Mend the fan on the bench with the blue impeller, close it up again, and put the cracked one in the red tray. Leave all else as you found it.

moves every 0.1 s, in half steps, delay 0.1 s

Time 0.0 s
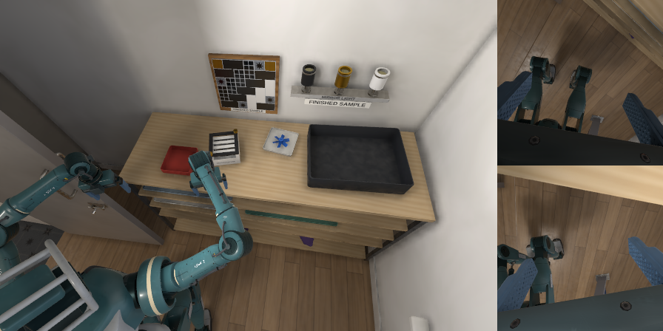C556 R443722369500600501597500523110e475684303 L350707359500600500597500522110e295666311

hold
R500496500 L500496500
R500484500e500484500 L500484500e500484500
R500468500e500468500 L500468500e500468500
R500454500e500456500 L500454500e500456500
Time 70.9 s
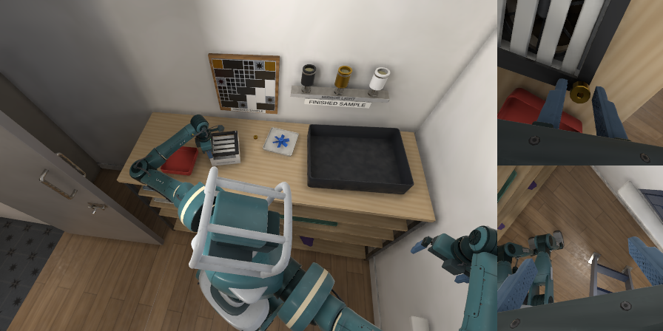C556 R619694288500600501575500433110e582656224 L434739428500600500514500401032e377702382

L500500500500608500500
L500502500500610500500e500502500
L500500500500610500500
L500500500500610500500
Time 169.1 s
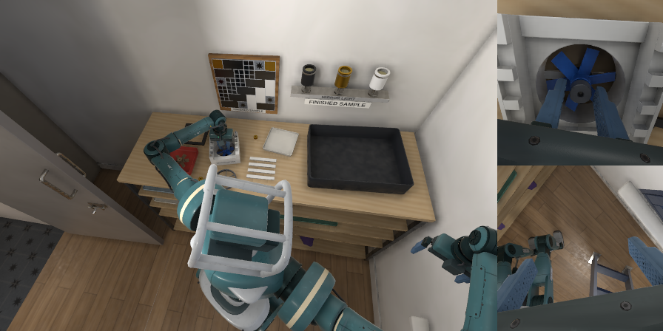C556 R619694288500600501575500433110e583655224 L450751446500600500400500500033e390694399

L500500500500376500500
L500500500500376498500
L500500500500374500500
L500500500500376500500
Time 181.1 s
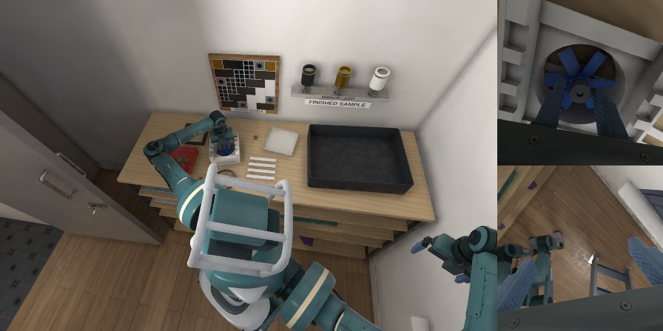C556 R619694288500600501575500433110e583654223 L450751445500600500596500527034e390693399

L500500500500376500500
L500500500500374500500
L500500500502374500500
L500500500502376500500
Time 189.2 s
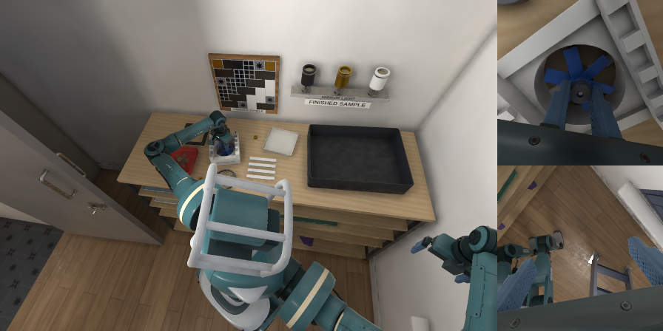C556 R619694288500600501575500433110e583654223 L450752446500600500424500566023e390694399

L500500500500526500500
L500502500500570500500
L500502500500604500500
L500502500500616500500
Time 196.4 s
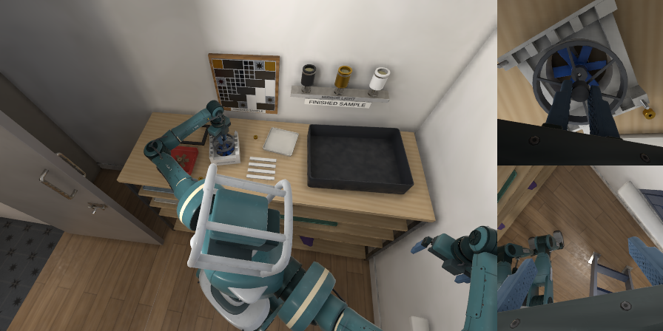C556 R619694288500600501575500433110e583655223 L450737446500600500559500580020e391693400

L500532498
L500540498
L500538498
L500532500
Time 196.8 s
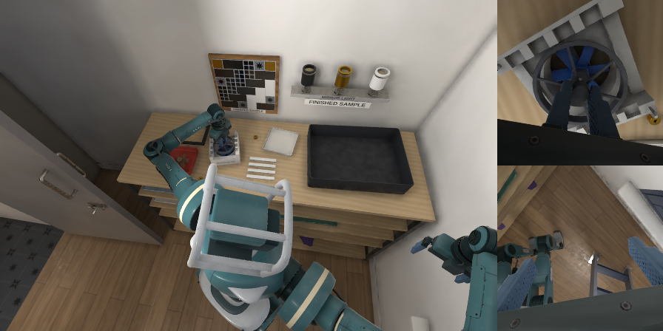C556 R619694288500600501575500433110e583655223 L450742446500600500559500580020e390693399

L500522500
L500512500
hold
hold
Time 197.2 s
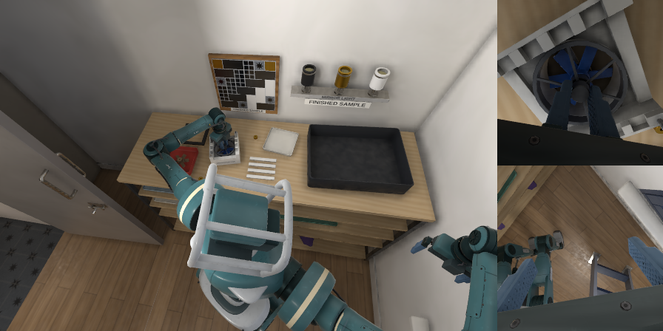C556 R619694288500600501575500433110e583654223 L450747446500600500559500580020e390693399

L500504500500500500510
L500504500500500500509
L500502500
hold
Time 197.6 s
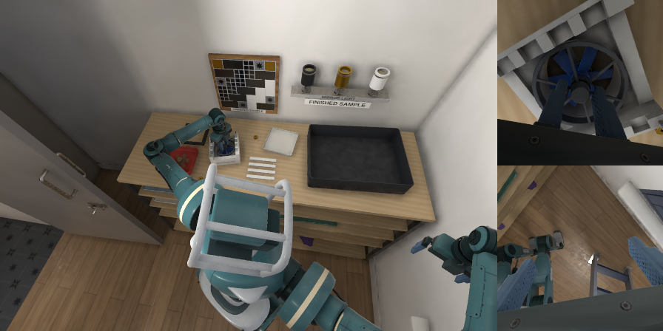C556 R619694288500600501575500433110e583655223 L450748446500600500559500580029e390694399

L500488500
L500468500
L510458498500498500500
L528466492500494500500
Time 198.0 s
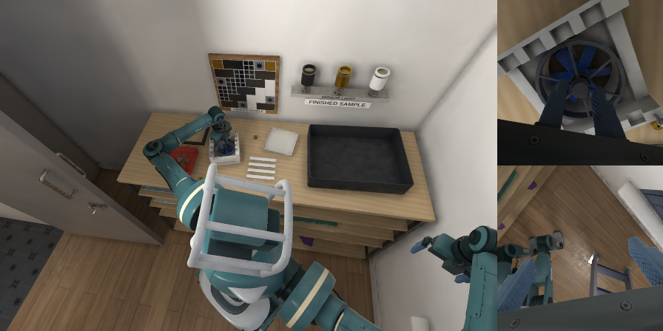C556 R619694288500600501575500433110e583655223 L450744445500600500559500581029e390693399

L555482486500488500497
L587494477500478500500e557546537
L610500471500472500500
L620500468500470500500e594546547
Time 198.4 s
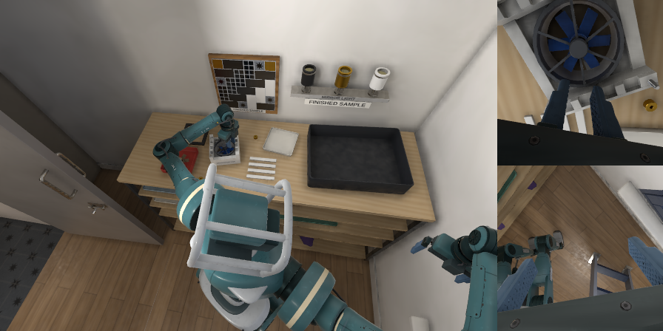C556 R618694288500600500575500433110e583654223 L463740442500600500550500587026e397700404

L622504469500470500500e592526543
L620506470500470500500e593506539
L616520470500470500500e588506530
L612538471500472498500e590520520
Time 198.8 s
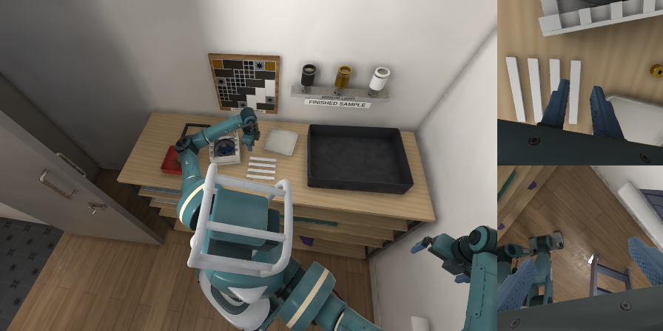C556 R619694288500600500575500433110e583654223 L488741435500600500530500595026e416706413

L589552477500478498500e571528509
L555558484500486498500
L523548494
L506526499500498500500
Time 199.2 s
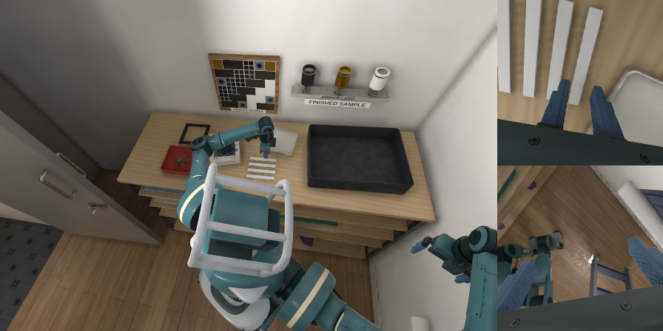C556 R619694288500600501575500433110e583654223 L504751431500600500517500599026e431710415

hold
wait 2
L500500500
L500502500
L500516500
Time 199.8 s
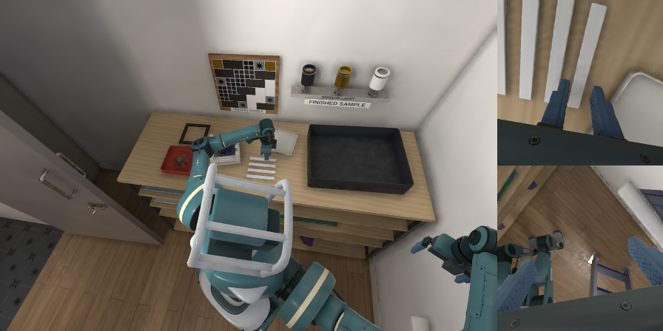C556 R619694288500600501575500433110e583654223 L504753431500600500516500599026e432712415

L500532500
L500540500
L500534500
L500522500
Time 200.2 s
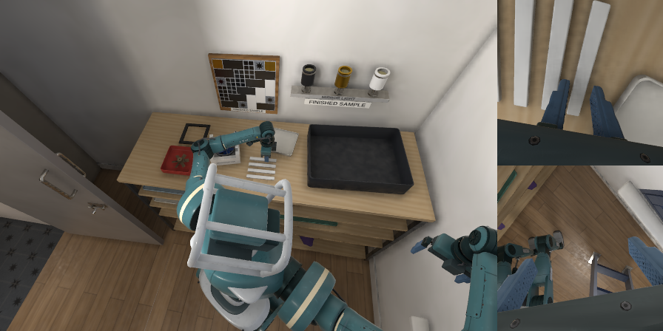C556 R619694288500600501575500433110e583654223 L504758431500600500516500599026e431713414

L500512500500500500474
hold
L500502500
L500502500
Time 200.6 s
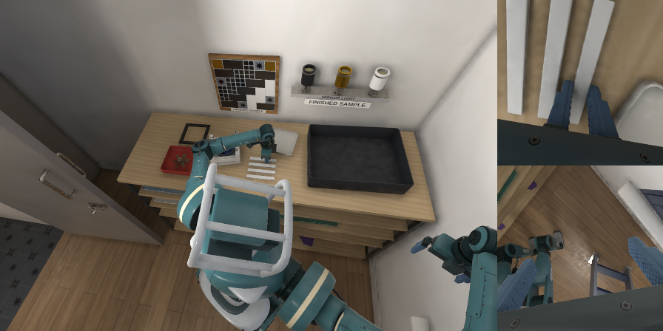C556 R619694288500600501575500433110e583654223 L504762431500600500516500599018e431714414

hold
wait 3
L498474502
L495444503
L484410510500498498500
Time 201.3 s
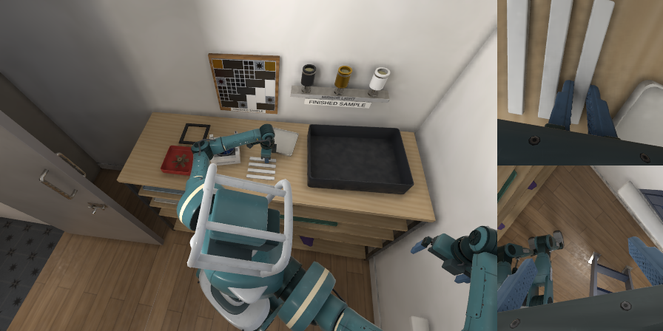C556 R619694288500600501575500433110e583654223 L504760431500600500516500599017e431714414

L467396515500496500500e478450511
L443400529500492500500e460438508
L421418540500488500500
L401446551500486500500
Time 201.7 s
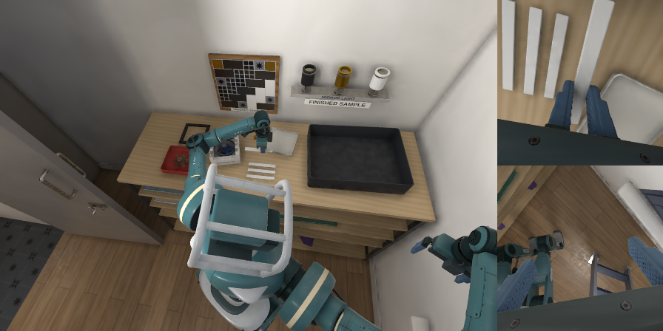C556 R619694288500600501575500433110e583655223 L498741434500600500514500599017e427704416

L390470556500486500500
L383490559500484502500
L386502557500484502500
L390514556500486500500
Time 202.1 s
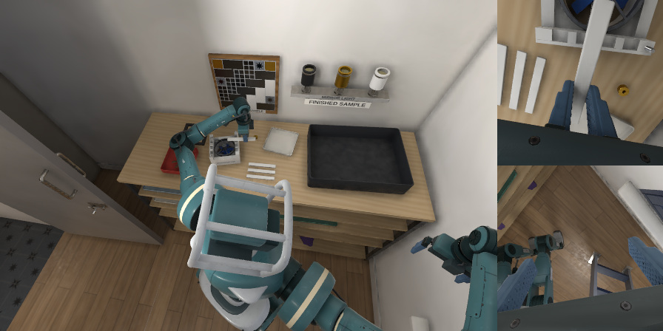C556 R619694288500600501575500433110e583655223 L476733446501600500503500600017e411698412

L399524551500486500500
L430532536
L463536518502496502500
L487526506502498502500
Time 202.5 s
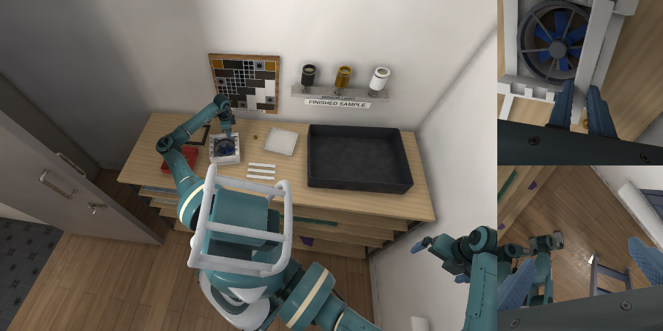C556 R618694288500600501575500433110e583655223 L456737456501600500494500600017e400696407

L498510502
hold
hold
L501500504514500504500
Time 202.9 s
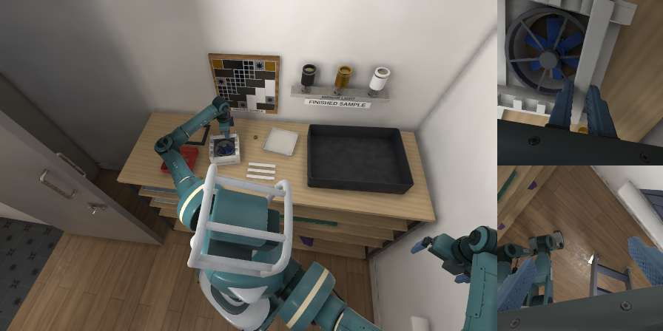C556 R619694288500600501575500433110e583655223 L454741457500600500493500600017e399696406

L501502508525500508500
L499504504525500506500
L500504502518500503500
L502504500
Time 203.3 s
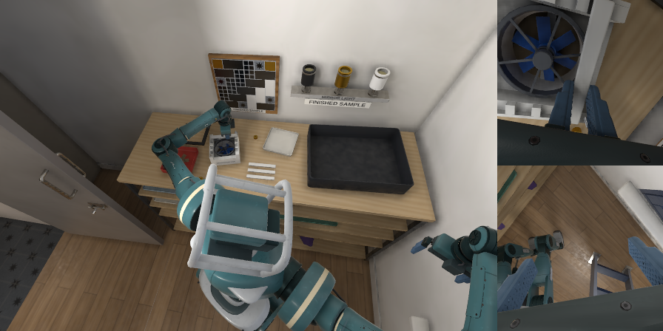C556 R619694288500600501575500433110e583655223 L454741458496599515493485599017e397695405

L504502501
L504502501501500496500
L502502500501502494500
L503502496501502494500
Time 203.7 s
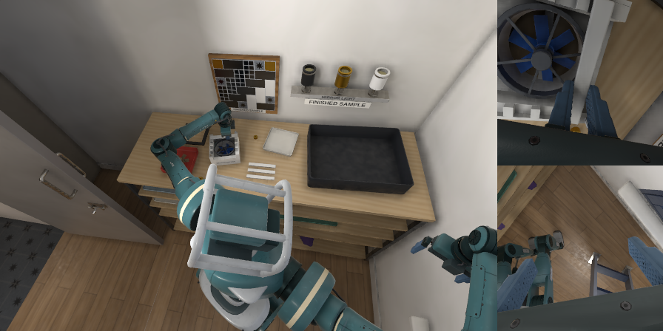C556 R619694288500600501575500433110e583655224 L455742458497598517493483598017e396695404

L503502492
L501502494494500499500
L500502498486500498500
L500506498478500499500
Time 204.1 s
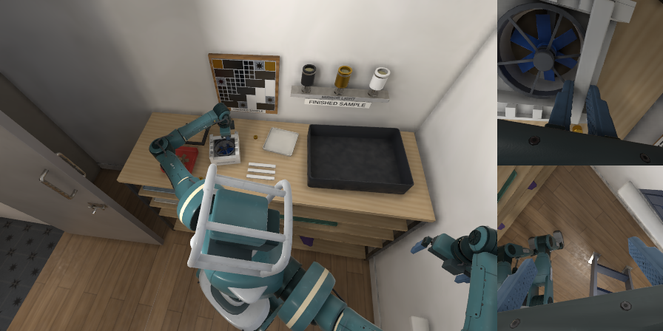C556 R619694288500600501575500433110e583655223 L455742457499599515493485599017e395694403

L500508500476500498500
L500510500482500499500
L498508500490500498500
hold
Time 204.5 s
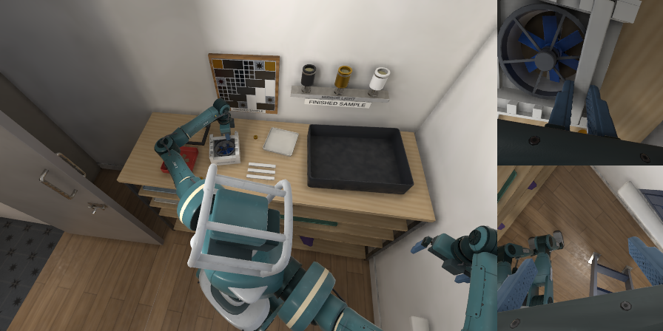C556 R619694288500600501575500433110e583655223 L455744457500600501493499600017e399697406

hold
hold
L500502500500498500510
L500502500500498500503
L500490500
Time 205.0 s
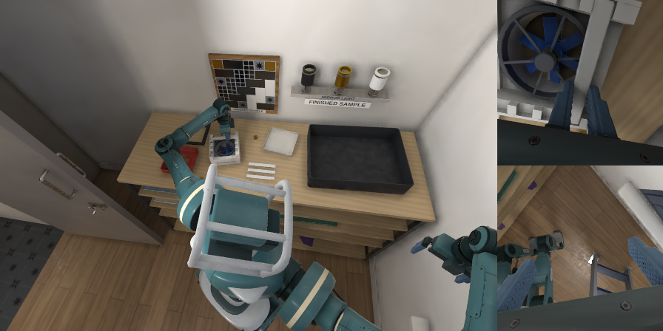C556 R619694288500600501575500433110e583655223 L455744457500600500493500600017e399697406

L502466500
L513456492500502500500
L534466477500506500500
L559486459500508500500
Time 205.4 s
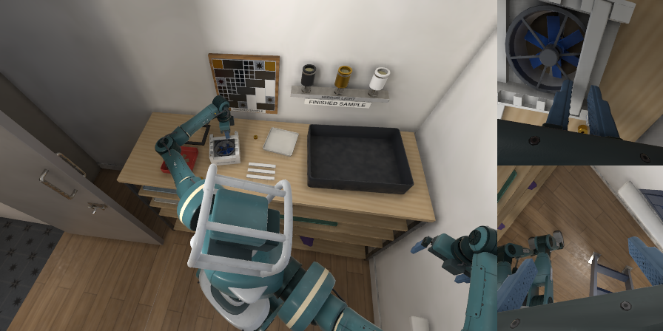C556 R619694288500600501575500433110e583655223 L455739456500600500493500600020e400696407

L580502444500510500500
L593516434500512500507
L598524430498514500500
L598528430498514500500e555520523
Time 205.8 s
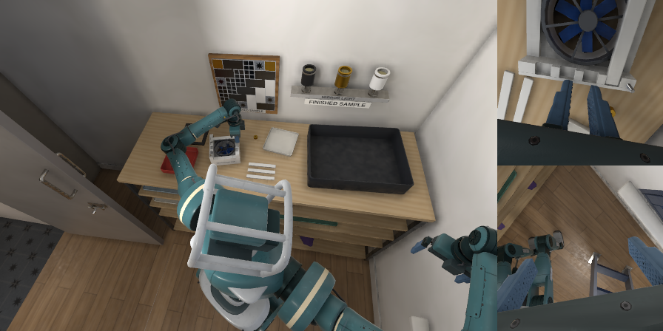C556 R619694288500600501575500433110e583655223 L471738446500600501500499600020e406699410

L596528430500514500500
L594532432500512500500
L591538433500512498500
L577542445498510498500
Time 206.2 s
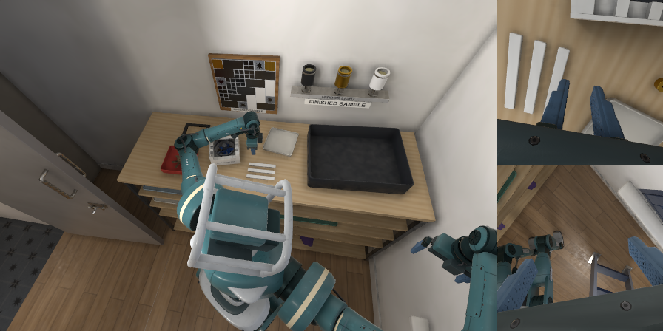C556 R619694288500600501575500433110e583655223 L490744431500600500510500600027e418704414

L555546460498508500500
L532536479500504500500
L511518492
L502504498
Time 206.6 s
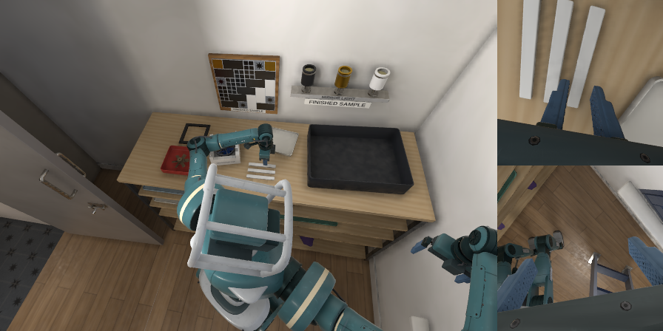C556 R619694288500600500575500433110e583655223 L503753422500600500516500599027e429709415

hold
hold
L500516502
L498532502500502500500
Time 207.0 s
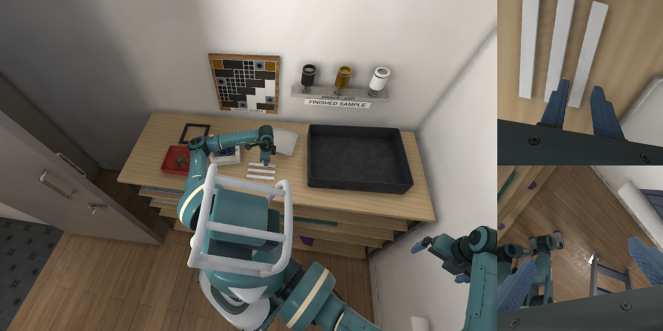C556 R619694288500600501575500433110e583655223 L503753422500600500516500599027e429710415

L498540502
L500536502
L500524500
L500510500500500500473
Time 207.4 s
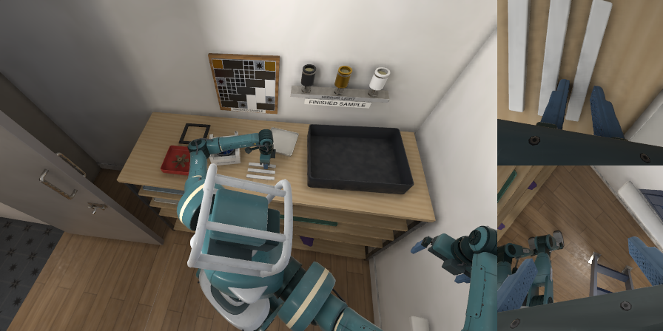C556 R619694288500600501575500433110e583655223 L503761422500600500516500599027e428712414

L500504500
hold
hold
hold
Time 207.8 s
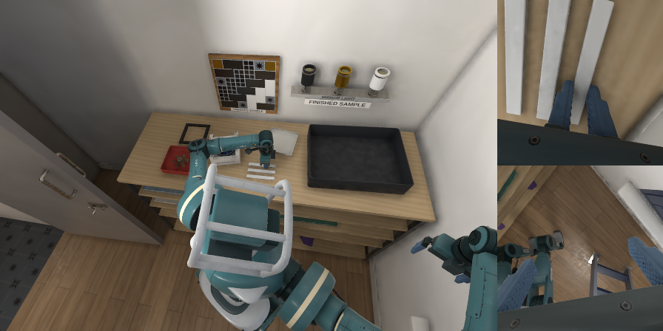C556 R619694288500600501575500433110e583655223 L503762422500600500516500599017e428712414

hold
L498474500
L496444501
L486412510500498500500
L469396517500494500500
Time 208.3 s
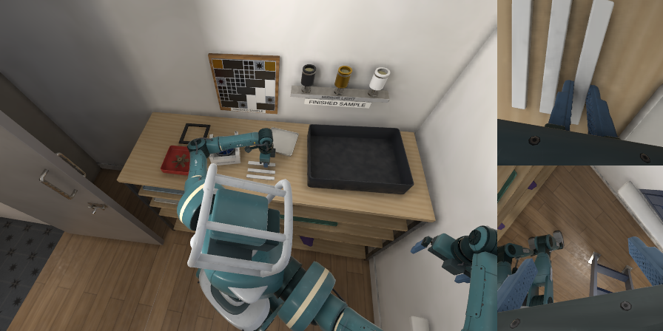C556 R619694288500600501575500433110e583655223 L503756422500600500516500599017e428711415

L446398532500492500500
L424416543500490500500
L404446554498488500500
L394470558500486500500
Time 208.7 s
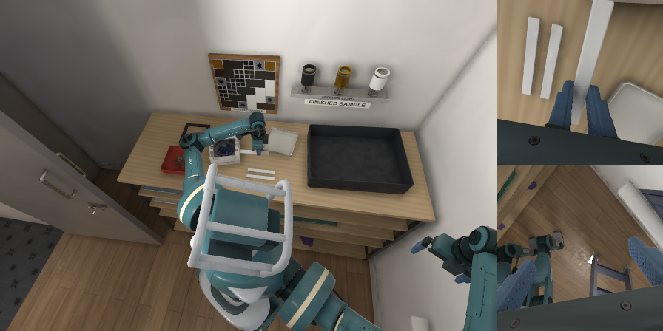C556 R619694288500600501575500433110e583655223 L492737428501600500511500599017e421702415

L389490562500484502500
L389502562500484502500
L393514560500486500500
L402524555500488500500
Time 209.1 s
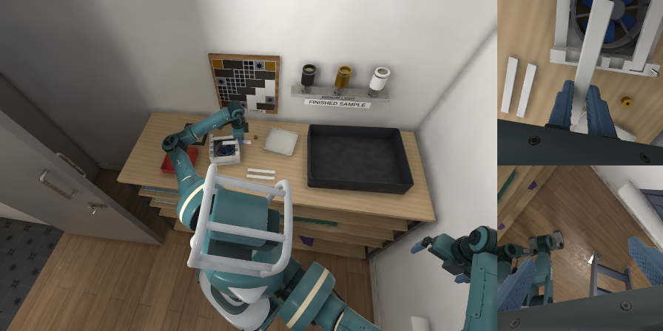C556 R619694288500600501575500433110e583655223 L470733441500600500501500600017e404697409

L433534538502492500500
L467536519502494502500
L489524506
L498510502
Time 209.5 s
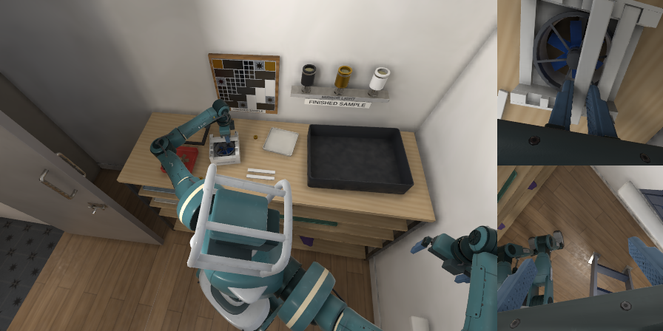C556 R618694288500600501575500433110e583655223 L455739449500600500494500600017e396694404

hold
hold
L500502502514502504500
L497504506525502508500
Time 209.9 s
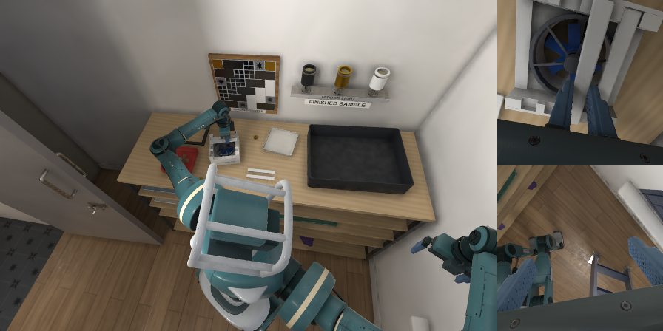C556 R619694288500600501575500433110e583655223 L455741449500600500493500600017e396695404

L497504504525500506500
L500504502518500503500
L504504501
L504502501
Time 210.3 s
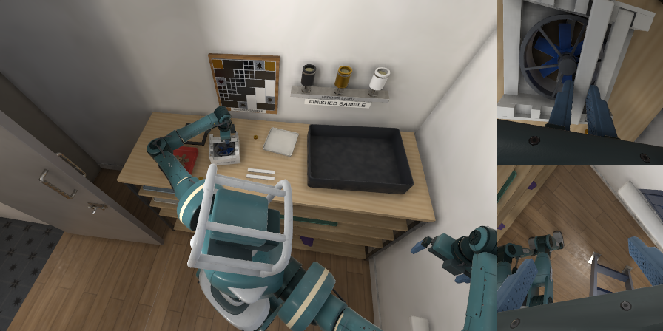C556 R619694288500600501575500433110e583655223 L455741450496599516494484599017e393693402

L504502501501500496500
L502502498501500494500
L501502496501500494500
L501502494
